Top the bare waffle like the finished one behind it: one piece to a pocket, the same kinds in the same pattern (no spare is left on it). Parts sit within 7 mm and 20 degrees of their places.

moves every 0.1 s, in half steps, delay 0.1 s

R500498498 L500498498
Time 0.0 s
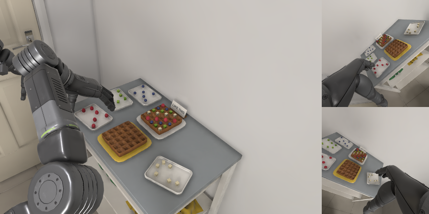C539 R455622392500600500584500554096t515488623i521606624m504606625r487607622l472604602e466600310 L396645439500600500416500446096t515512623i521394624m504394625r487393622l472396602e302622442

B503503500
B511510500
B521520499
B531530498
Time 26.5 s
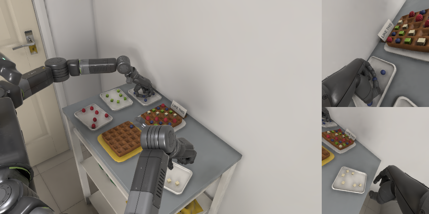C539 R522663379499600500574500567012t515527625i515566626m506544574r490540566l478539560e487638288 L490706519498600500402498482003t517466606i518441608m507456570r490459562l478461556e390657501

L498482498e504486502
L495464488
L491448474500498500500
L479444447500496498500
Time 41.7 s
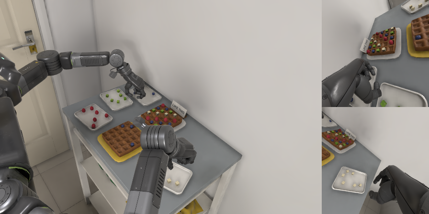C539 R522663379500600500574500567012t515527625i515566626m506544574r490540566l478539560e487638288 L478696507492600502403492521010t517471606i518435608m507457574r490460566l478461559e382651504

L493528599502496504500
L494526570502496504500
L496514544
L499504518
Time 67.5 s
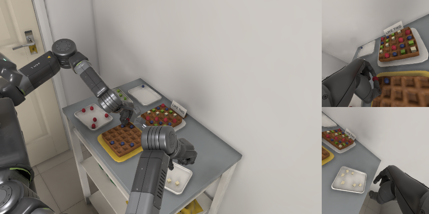C539 R522663378499600500574500567012t515527625i515566626m506544574r490540566l478539560e487638289 L474696461501600504466504406005t518468606i518440608m506456569r490460562l479460556e408629488

hold
hold
hold
hold
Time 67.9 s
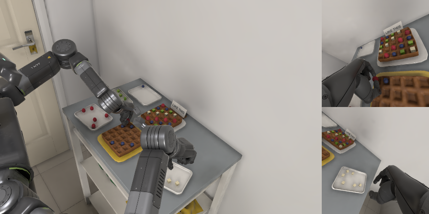C539 R522663379500600500574500567012t515527625i515566626m506544574r490540566l478539560e487638289 L474696461501600504466504406005t518468606i518440608m506456569r490460562l479460556e409630487

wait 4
L498498502
hold
hold
hold
L496504502
L496512502
L496514502
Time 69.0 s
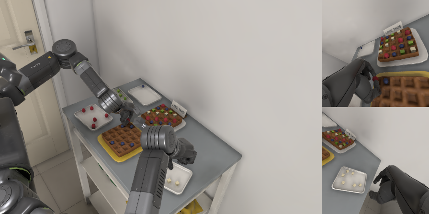C539 R522663379499600500574500567012t515527625i515566626m506544574r490540566l478539560e487638289 L474696461501600504466504406005t518468606i518440608m506456569r490460562l479460556e409630488

L498510500
L498504500
hold
hold
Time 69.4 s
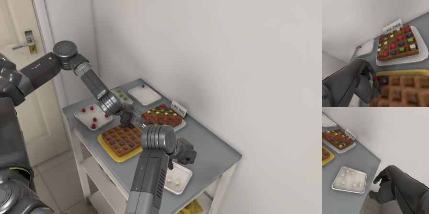C539 R522663379499600500574500567012t515527625i515566626m506544574r490540566l478539560e487638289 L474699461501600504466504406005t518468606i518440608m506456569r490460562l479460556e409631488

L496500500t499499500
Lt499500500i500501500
L498500500t500501500i500499500
Lt501502500i500498500
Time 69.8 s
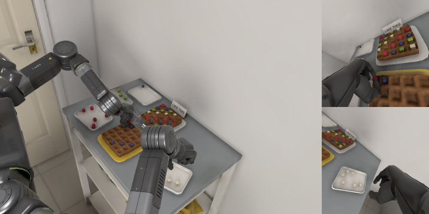C539 R522663379499600500574500567012t515527625i515566626m506544574r490540566l478539560e487638289 L474700461501600504466504406005t517468606i518440608m506456569r490460562l479460556e409631488

L498494500t501502500i500498500
L496488500t500503500i499497500
L496482502i500496500m500500501r500500501l500500501
L490478505i499497500m500500503r500500502l500500502
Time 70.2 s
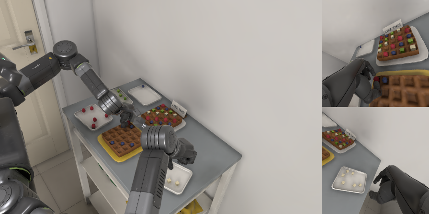C539 R522663379499600500574500567012t515527625i515566626m506544574r490540566l478539560e487638289 L474698461501600504466504406009t518471606i518437608m506456569r490460562l479460556e409631488

L469482518m500500504l500501502
L444490533r500500502l500500502e448490535
L418496548m500500502r500500502e424490546
L405498555l500500501e407498553
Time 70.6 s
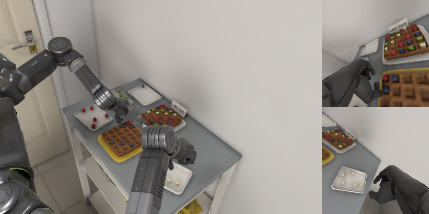C539 R522663379499600500574500567012t515527625i515566626m506544574r490540566l478539560e487638289 L466696466501600504466504406011t518472606i517435608m506456573r490460564l479460558e403629492

L399498557r500500501e395502550
L399500557e390506542
L399498557e380510536
L401502557e375518529
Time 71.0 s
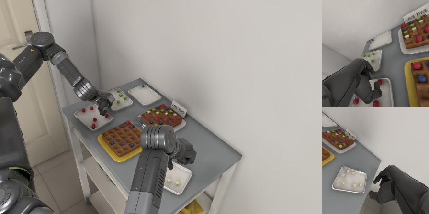C539 R522663379499600500574500567012t515527625i515566626m506544574r490540566l478539560e487638289 L446696478502600504466504406011t518472606i517435608m506456574r490460566l478461559e381629502

L413510551e387524518
L424518542e402530509
L451518527e438524503
L479512513
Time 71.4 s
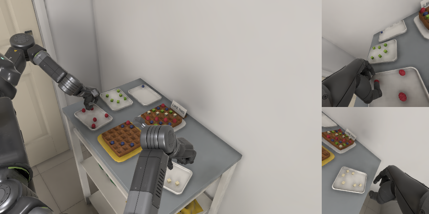C539 R521663379500600500574500567012t515527625i515566626m506544574r490540566l478539560e487638288 L428698488501600504466504406011t518472606i517435608m506456574r490460566l478461559e357634506

hold
hold
hold
hold
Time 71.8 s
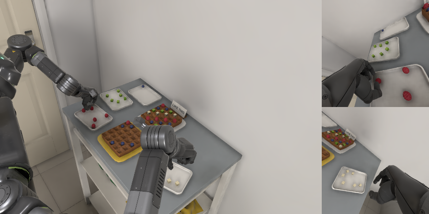C539 R522663379499600500574500567012t515527625i515566626m506544574r490540566l478539560e487638288 L427700489501600504466504406011t518472606i517435608m506456574r490460566l478461559e353636506

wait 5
L500500498
hold
L500498498
hold
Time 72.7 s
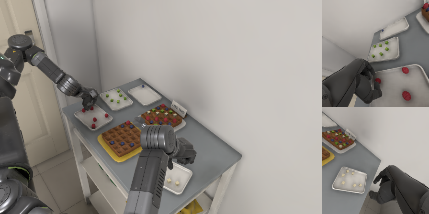C539 R522663379500600500574500567012t515527625i515566626m506544574r490540566l478539560e487638288 L427700489501600504466504406011t518472606i517435608m506456574r490460566l478461559e354636506

hold
L496512502
L494524504
L494526504
L496518500
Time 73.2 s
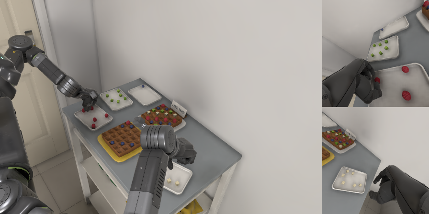C539 R522663379500600500574500567012t515527625i515566626m506544574r490540566l478539560e487638288 L427702489501600504466504406011t518472606i517435608m506456574r490460566l478461559e354637506

hold
hold
hold
L498500500t500495500i501505500
hold
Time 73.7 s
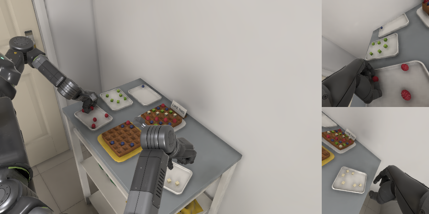C539 R522663379500600500574500567012t515527625i515566626m506544574r490540566l478539560e487638288 L427705489501600504466504406011t518472606i517435608m506456574r490460566l478461559e354638507

Li501505500
Lt500498500i501505500
Lt500501499i500502498
Lm500500498r500500498l501500499
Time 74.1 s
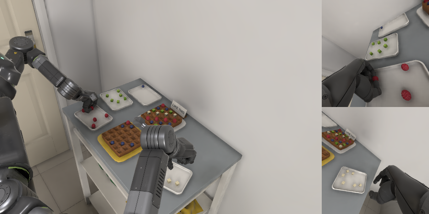C539 R522663379500600500574500567012t515527625i515566626m506544574r490540566l478539560e487638288 L427705489501600504466504406005t518468607i518439609m506456574r490460566l478461559e354638507

Lt500498499i500503499m500500497r500500497l501500498
Li500502500m500500497l500500497
Lm500500498r500499498
Lt500499499m500500498
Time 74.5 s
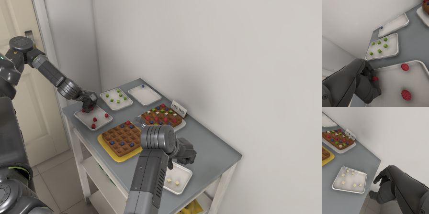C539 R522663379500600500574500567012t515527625i515566626m506544574r490540566l478539560e487638288 L427705489501600504466504406005t518468606i518440608m506456571r490460563l479461557e354638507

hold
Lt500499499
L500492500
L500484498
